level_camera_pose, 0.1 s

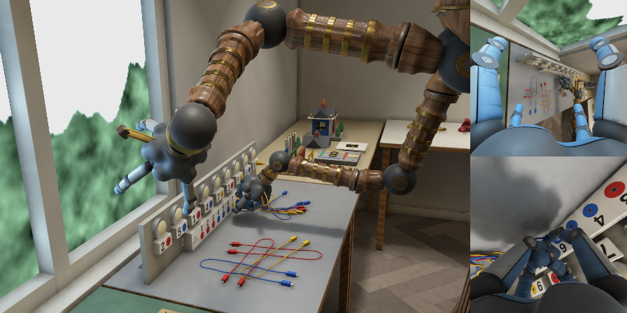R -6 706 1624, -56 77 30, -68 -63 36, 0, tips 0 18 151, 14 -1 177, 0 -24 110, -12 1 176. L -170 309 955, -33 51 79, -47 -82 33, 195, tips 0 110 179, 110 0 179, 0 -110 179, -110 0 179. Base. Camera 747, -1 29 96, 100 3 0
R498676656444577530432437536000t500500500i500500500m500500500r500500500 L457577489467551579453418533195t500500500i500500500m500500500r500500500 B500500500

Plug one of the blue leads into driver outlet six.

R496676657t500504496i483501490m500497504r517500489 L458577489
